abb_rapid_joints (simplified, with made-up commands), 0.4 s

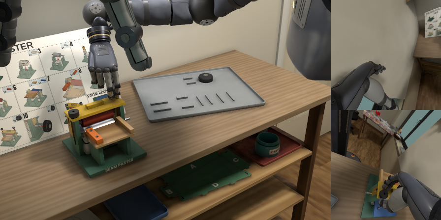R joints 51 29 -43 62 86 -95 -89, 561 -200 153, 0 0 -100, -34 94 0, 29, tips 15 25 125, 24 69 125, 6 69 126, -10 41 66, -22 39 60. L joints 10 83 36 112 87 -101 18, 398 465 514, 0 0 -100, -100 0 0, 96, tips 15 12 123, 21 -106 124, 4 -106 125, -13 -107 122, -28 -104 102. Torso joints 811. Base. Camera 282 738 619, 12 -87 -48, -99 -12 -4
T_ROB_R: MoveAbsJ [51.3,29.0,-42.7,62.2,86.2,-94.6,-89.2], v10, fine, tool0;
T_ROB_R: g_MoveTo 28.7;
T_ROB_R: Set_thumb [15.4,25.0,124.7];
T_ROB_R: Set_index [24.1,68.6,125.4];
T_ROB_R: Set_middle [6.4,68.9,125.8];
T_ROB_R: Set_ring [-10.2,40.6,66.3];
T_ROB_R: Set_little [-21.6,38.8,59.5];
T_ROB_L: MoveAbsJ [10.4,82.8,36.0,112.1,87.4,-101.0,18.0], v10, fine, tool0;
T_ROB_L: g_MoveTo 96.0;
T_ROB_L: Set_thumb [15.0,12.0,123.1];
T_ROB_L: Set_index [21.1,-105.7,124.2];
T_ROB_L: Set_middle [4.0,-106.2,125.3];
T_ROB_L: Set_ring [-12.6,-106.9,121.5];
T_ROB_L: Set_little [-28.2,-104.4,102.2];
Set_torso [811.4];
Set_base [0.0,0.0,0.0];

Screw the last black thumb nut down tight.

T_ROB_R: MoveAbsJ [51.1,29.1,-42.5,62.4,86.0,-94.0,-88.3], v10, fine, tool0;
T_ROB_R: g_MoveTo 7.5;
T_ROB_R: Set_thumb [15.4,31.0,124.7];
T_ROB_R: Set_index [24.1,63.6,125.4];
T_ROB_R: Set_middle [6.3,62.9,125.8];
T_ROB_R: Set_ring [-10.3,39.8,66.1];
T_ROB_R: Set_little [-21.4,38.6,59.7];
T_ROB_L: MoveAbsJ [10.4,82.7,36.0,112.0,87.4,-101.0,18.0], v10, fine, tool0;
Set_base [-0.2,-0.1,0.0];
